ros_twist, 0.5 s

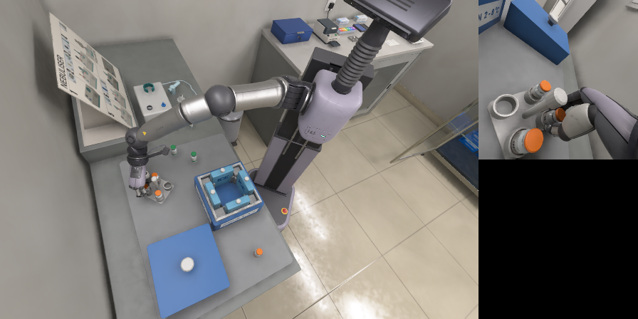R 492 -524 45, -2 4 -100, 97 24 -1, 16, tips 12 23 104, 21 51 106, 6 52 105, -8 36 47. Base. Camera 738 -199 806, -55 -5 -83, -31 94 15

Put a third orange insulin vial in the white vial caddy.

twist: {linear: {x: 0.002, y: -0.001, z: 0.073}, angular: {x: 0.00, y: 0.00, z: 0.00}}
gripper: {position: 0.027}
thumb: {thumb_x: -0.002, thumb_y: -0.021, thumb_z: 0.002}
index: {index_x: 0.002, index_y: 0.021, index_z: 0.002}
middle: {middle_x: 0.000, middle_y: 0.017, middle_z: 0.002}
ring: {ring_x: 0.000, ring_y: 0.000, ring_z: 0.002}
cmd_vel: {linear: {x: 0.000, y: 0.000}, angular: {z: 0.000}}
